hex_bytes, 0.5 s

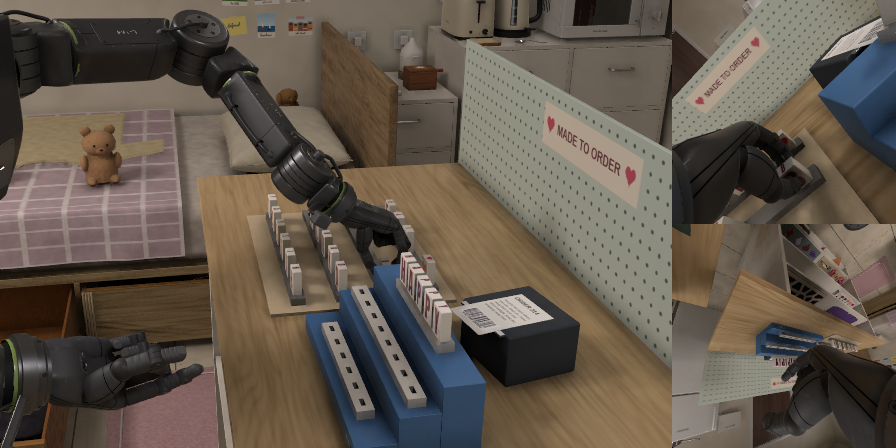R -130 402 650, 96 -25 13, 9 71 70, 29, tips 12 11 104, 12 68 105, 5 37 62, -9 34 56, -18 33 50. L 82 576 1223, 19 98 3, -96 20 -17, 20, tips 12 -23 105, 20 -55 105, 5 -55 105, -9 -34 55, -18 -33 50. Base. Camera 627, 0 38 92, 100 -1 0

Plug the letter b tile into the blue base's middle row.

800800800800800800A37800800800800800800800800800800800800800800800800800800800800800E968027F07F58018588027FF84A801800800800800800800800800800
